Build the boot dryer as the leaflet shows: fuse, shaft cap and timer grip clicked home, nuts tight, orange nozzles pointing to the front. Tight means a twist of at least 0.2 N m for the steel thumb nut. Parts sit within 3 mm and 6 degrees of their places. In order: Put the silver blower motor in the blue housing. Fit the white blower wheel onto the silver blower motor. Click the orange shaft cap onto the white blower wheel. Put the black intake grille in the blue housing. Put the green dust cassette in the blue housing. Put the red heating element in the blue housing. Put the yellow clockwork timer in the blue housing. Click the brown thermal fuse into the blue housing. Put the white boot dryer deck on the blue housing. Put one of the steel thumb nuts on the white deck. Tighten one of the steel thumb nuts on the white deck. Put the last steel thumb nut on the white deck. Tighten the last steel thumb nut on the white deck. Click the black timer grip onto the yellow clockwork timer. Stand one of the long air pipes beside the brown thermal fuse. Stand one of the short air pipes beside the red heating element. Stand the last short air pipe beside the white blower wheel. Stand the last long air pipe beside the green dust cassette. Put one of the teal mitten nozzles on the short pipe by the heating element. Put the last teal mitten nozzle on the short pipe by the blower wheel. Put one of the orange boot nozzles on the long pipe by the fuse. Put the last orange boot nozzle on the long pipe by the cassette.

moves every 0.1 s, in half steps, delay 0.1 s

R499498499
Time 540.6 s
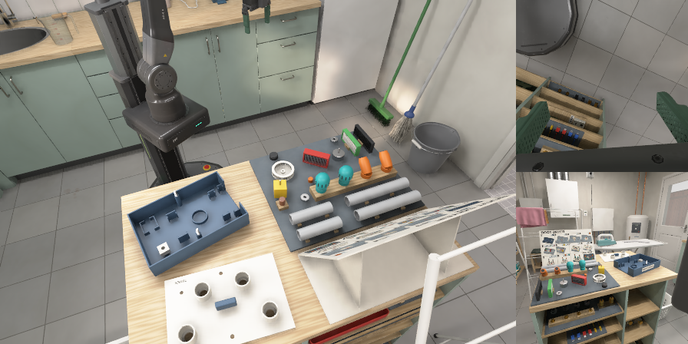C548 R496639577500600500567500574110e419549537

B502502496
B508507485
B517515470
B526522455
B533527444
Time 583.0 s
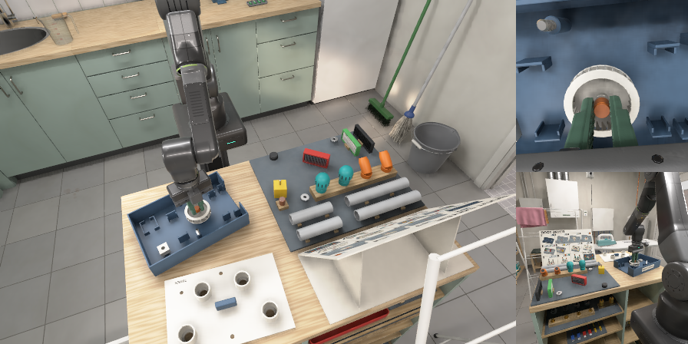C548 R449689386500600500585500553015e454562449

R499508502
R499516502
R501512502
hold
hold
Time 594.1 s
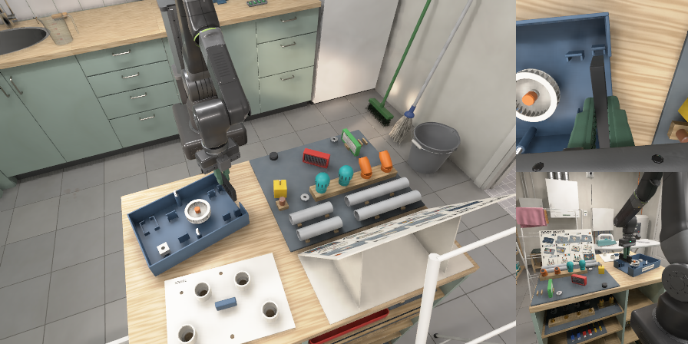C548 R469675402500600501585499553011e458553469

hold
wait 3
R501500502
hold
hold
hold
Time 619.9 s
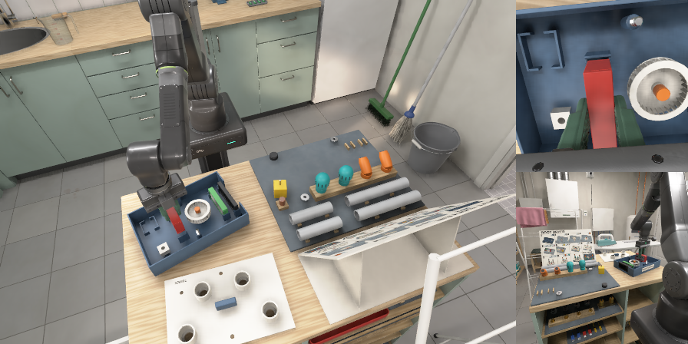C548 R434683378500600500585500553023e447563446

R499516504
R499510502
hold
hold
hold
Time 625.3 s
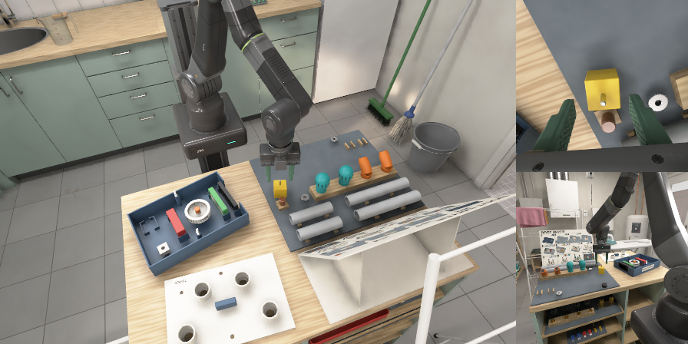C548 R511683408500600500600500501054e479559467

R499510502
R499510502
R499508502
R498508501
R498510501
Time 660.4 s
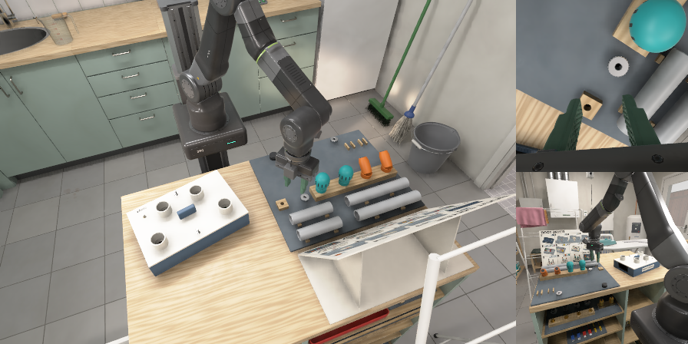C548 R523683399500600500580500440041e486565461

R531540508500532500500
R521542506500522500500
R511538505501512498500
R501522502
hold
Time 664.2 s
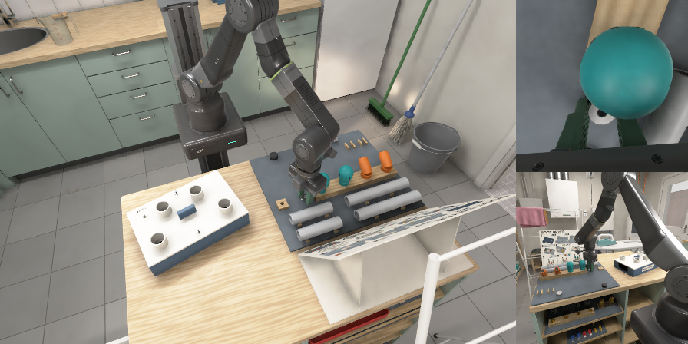C548 R530699401500600500563500422025e496574455

R494472498
R481454493500492500500
R464444487500482500500
R450450479500472500500
R439464474500466500500
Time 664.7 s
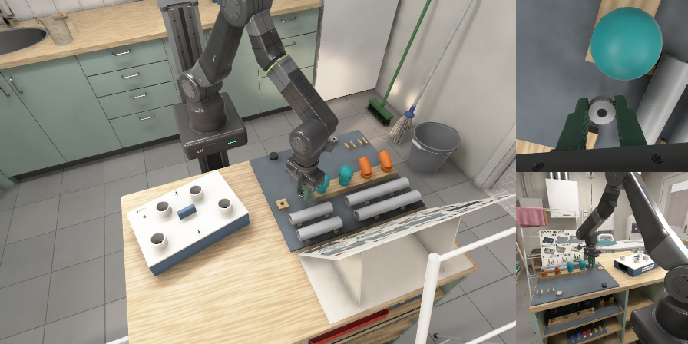C548 R527691399500600500568500426025e491569457

R433474472500464500500
R433476470500464500500
R433478470499464502500
R433478470499464502500
R433478472500464500500
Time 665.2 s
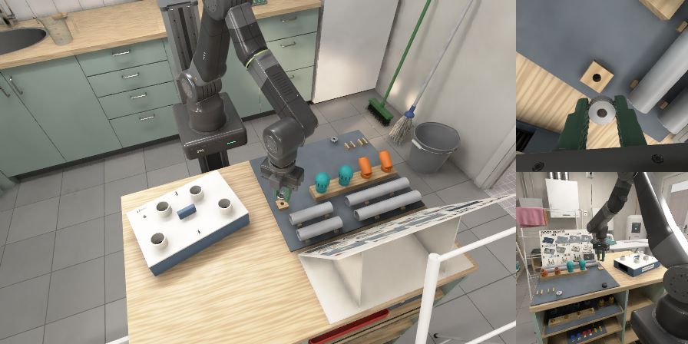C548 R510683391500600500588500452025e481565456

R433478472500464500500
R433478470500464500500
R433478470499464502500
R433478470499464502500
R435476471500464500500
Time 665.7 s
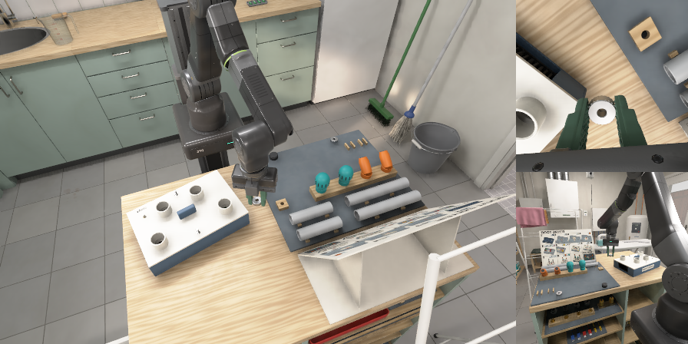C548 R492678383500600500599500484025e471563454

R435478473500464500500
R435478473498464499500
R435478471498464501500
R433478470499464502500
R435480471500464500500
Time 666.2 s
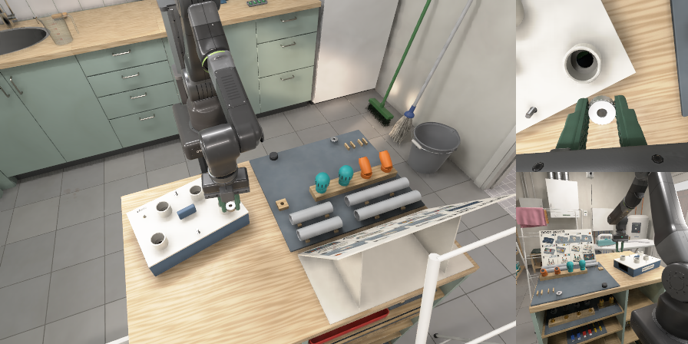C548 R475672374500600500598500518025e463562452

R435480473500464500500
R439488474499466502500
R446500478499470502500
R463514484500478500500
R479520493500488500500
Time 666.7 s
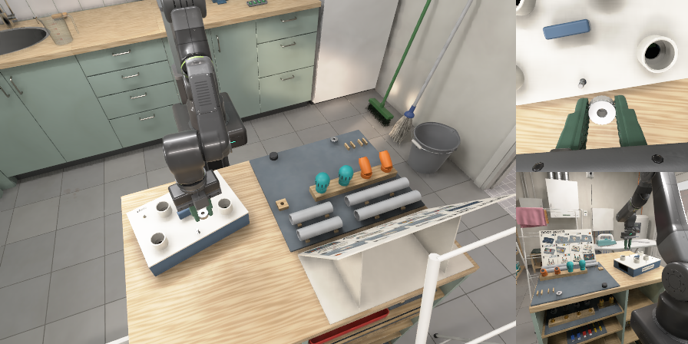C548 R458669367500600500588500548025e457564447

R492516498
hold
hold
hold
hold
hold
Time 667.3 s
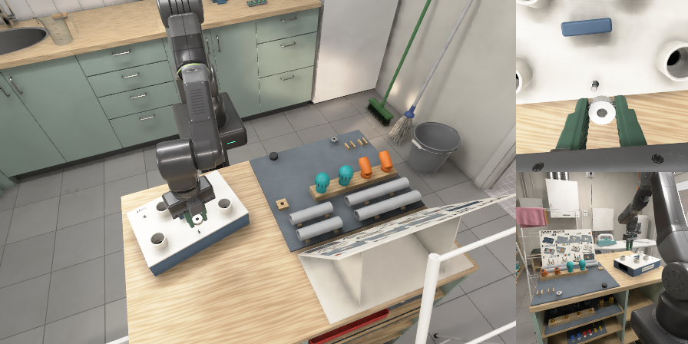C548 R456672365500600500585500553025e456565445

R501498502
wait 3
R489524503
R481546503
R484542500
R494522500
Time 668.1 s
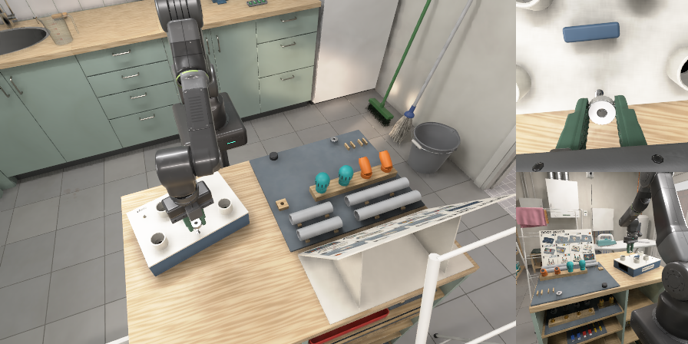C548 R453678366500600501585500553025e455567443

R499512502
R501512502
hold
hold
hold
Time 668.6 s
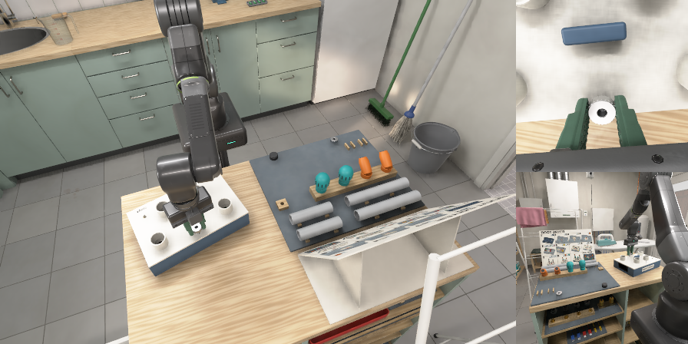C548 R453682365500600500585500553025e455568440

R499508502
R499516504
R499512504
R501504502
R501502504
hold
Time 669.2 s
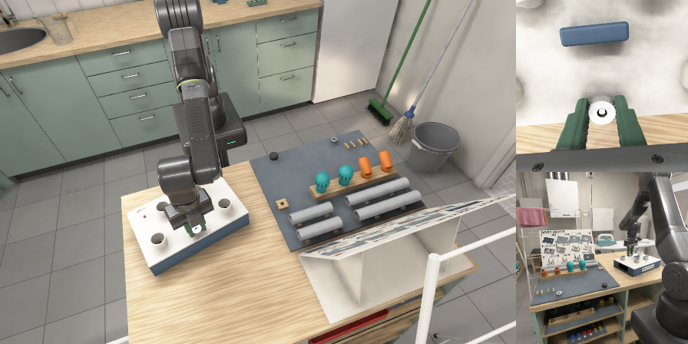C548 R453684365500600500585500553025e456569439

R501502504500506500500
R501502504500544500500
R501502502500586500500
R501502502500608500500
R503502503500612500500
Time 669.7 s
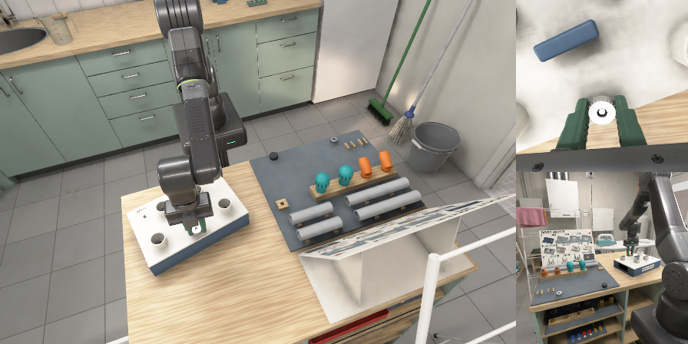C548 R453684365500600500599500514025e456569439

R503502503500612500500
R503502503500606500500
R501502502500582500500
R501502502500554500500
R501502502500540500500
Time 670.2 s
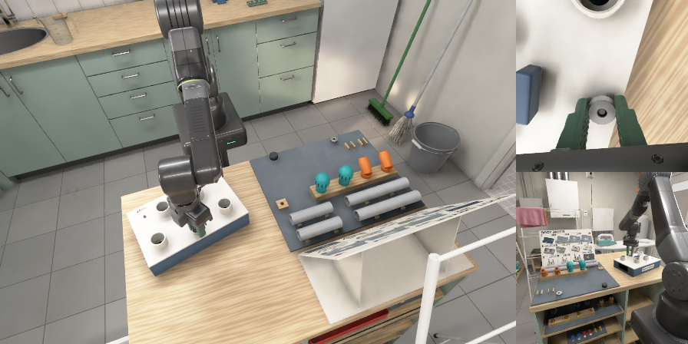C548 R453684365500600500574500432025e456569439

R501502502500538500500
R503502503500538500500
R503502503500544500500
R503502503500568500500
R501502502500590500500
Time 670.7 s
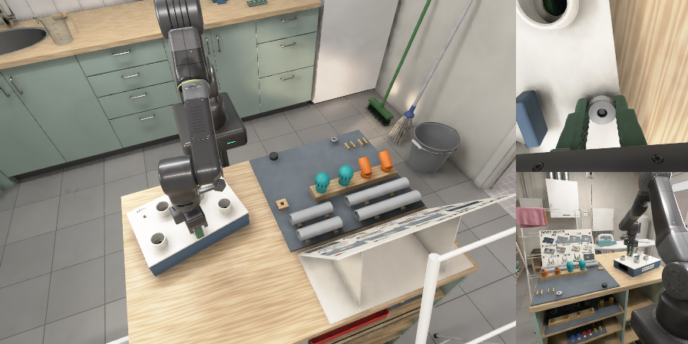C548 R453684365500600500543500409025e456569439

R501502502500578500500
R501502502500554500500
R501502502500540500500
R501502502500538500500
R502502501500538500500
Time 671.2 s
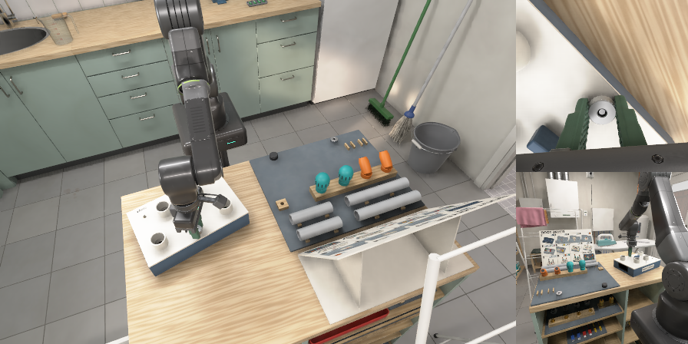C548 R453684365500600500487500401025e456569439

R502502501500538500500
R502502501500538500500
R502502501500538500500
R502502501498538499500
R502502501498538499500
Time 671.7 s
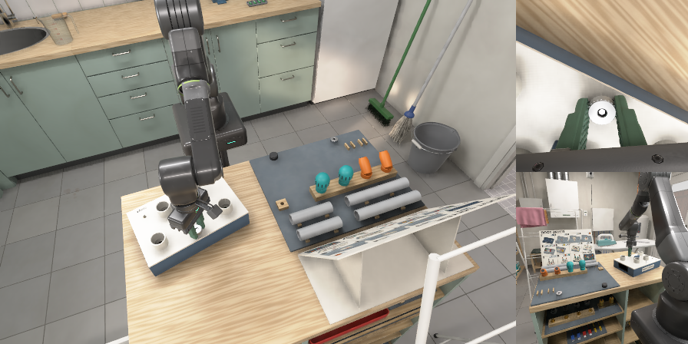C548 R453684365500600500454500411025e456570439

R502502501501536498500
R502502501501542498500
R502502501498568499500
R502502501498588499510
R502502501500564500500
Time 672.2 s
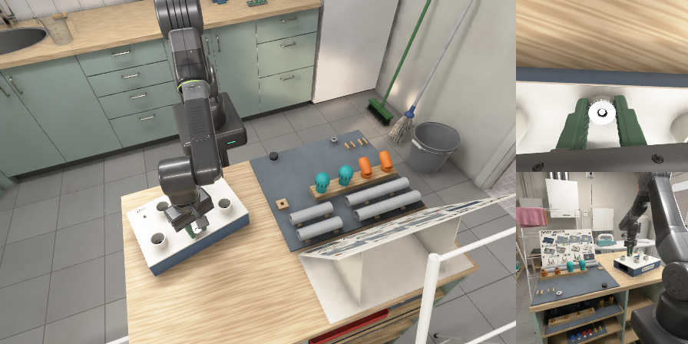C548 R453684365500600500418500443025e456570439

hold
hold
hold
hold
hold
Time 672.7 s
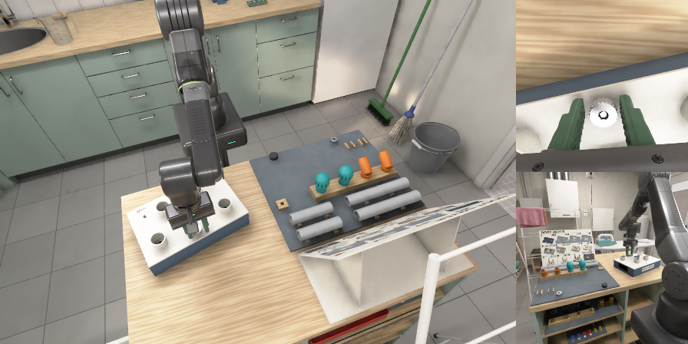C548 R453685365500600501409500460035e456570438

hold
R499498502498454499500
R499498504498408499500
R499496504500390500500
R499496504500388500500
R499498504500388500500
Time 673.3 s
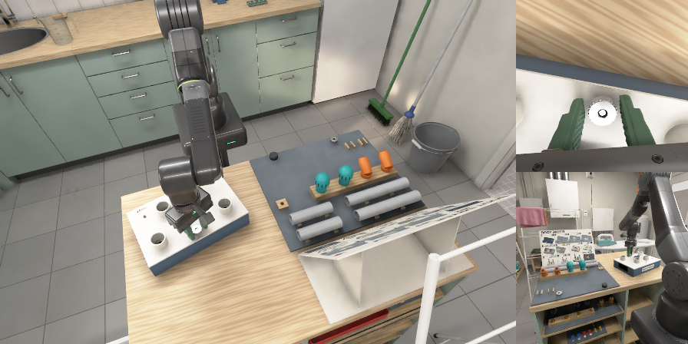C548 R453684365500600500442500419035e456569439

R499498502500388500500
R501498502500388500500
R501498502499388502500
R499498502499388502500
R499498502500388500500
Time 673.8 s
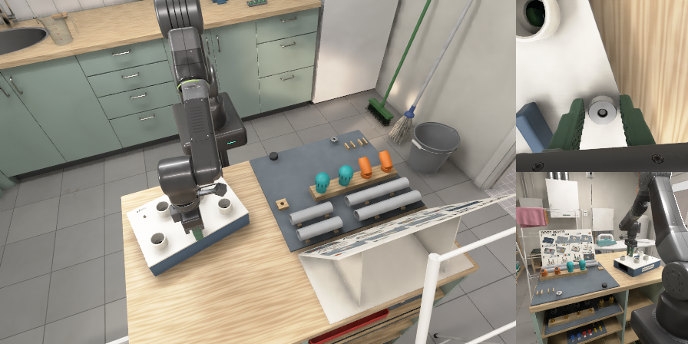C548 R453684365500600500541500409035e456569439

R499500502500388500500
R499500502500388500500
R501498502500388500500
R499498502500388500500
R499498502499388502500
